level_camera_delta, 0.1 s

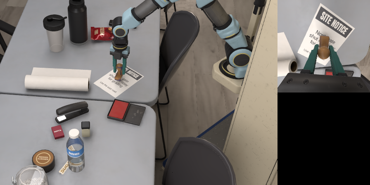R -23 1312 1499, 0 100 0, 97 0 -26, 31. Camera 1371, 3 69 72, 100 -5 0

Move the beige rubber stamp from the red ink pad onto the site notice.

R500514500500500500498
